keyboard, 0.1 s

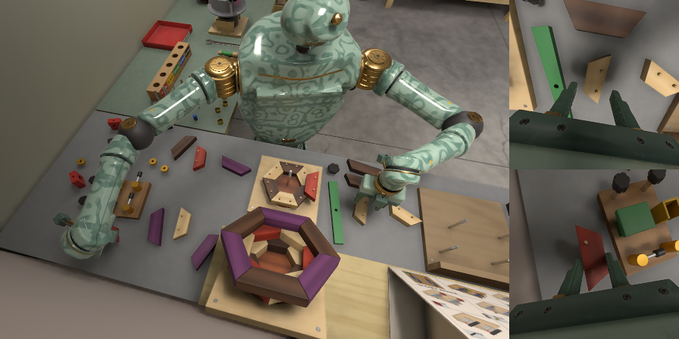R -452 720 203, -38 88 30, 22 -23 95, 38. L 351 718 292, -1 100 0, 93 0 -37, 55. Base. Camera 790, -1 87 50, 100 1 0

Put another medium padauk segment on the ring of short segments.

R> d1 f6 x38
